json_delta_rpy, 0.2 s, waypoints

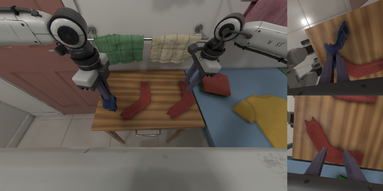R 466 -230 948, 0 8 -100, 100 3 0, 47. L 378 159 978, 0 0 -100, 98 -17 0, 7. Base. Head 0 56. Camera 141 0 1328, 56 0 -83, 0 -100 0

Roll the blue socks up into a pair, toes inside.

{"right": {"position": {"x": 0.2, "y": 0.1, "z": -0.1}}, "left": {"position": {"x": -7.0, "y": 1.0, "z": 1.0}, "rotation": {"roll": 0.0, "pitch": 0.0, "yaw": 1.5}}, "base": {"forward": -0.2, "left": -0.1, "turn_left": 0.0}, "head": {"pan": -0.1, "tilt": -0.2}}
